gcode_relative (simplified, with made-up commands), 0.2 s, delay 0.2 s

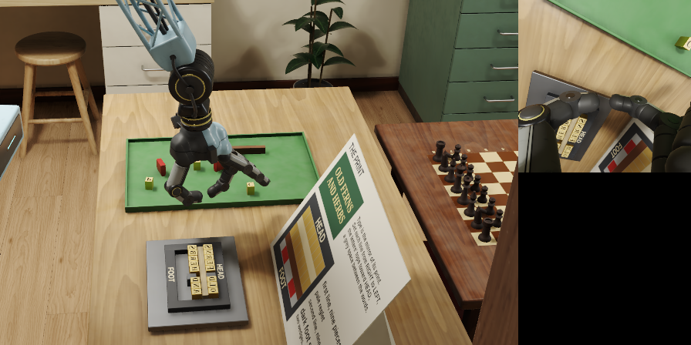R 575 97 88, 8 4 -100, 85 52 9, 12, tips 0 -19 158, 30 122 159, 0 16 160, -30 122 159. Camera 698 -1245 1030, -1 84 -55, 100 3 3

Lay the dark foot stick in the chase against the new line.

G91 G1 X10.1 Y60.1 Z-0.9 A0.6 B-0.3 C12.8 S12.2
M100 (ring) 0.0 1.4 -1.2
